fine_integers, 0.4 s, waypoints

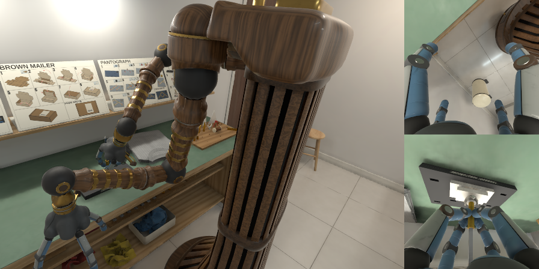R 565 224 117, 48 4 -88, 54 77 33, 13, tips 0 -13 176, 12 2 177, -1 19 180, -20 -2 181. L 305 550 66, 0 0 -100, 0 -100 0, 195, tips 0 110 179, 110 0 179, 0 -110 179, -110 0 179. Base. Camera -283 774 791, 47 -76 -45, -82 -56 10
56508,22422,11681,8913,25175,2848,1265,0,-1322,17622,1208,172,17656,-66,1902,17991,-2024,-187,18053,30550,54961,6649,-31413,0,32,19540,0,10970,17886,10981,0,17880,-1,-10981,17880,-10984,-1,17878,0,0,0

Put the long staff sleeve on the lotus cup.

56666,22323,11556,8922,25169,2828,2940,0,-2517,17820,2458,68,17825,-65,2553,17918,-2615,-85,17928,30547,54955,6672,-31400,1,35,19540,0,10970,17886,10981,0,17880,-1,-10981,17880,-10984,-1,17878,8,16,1
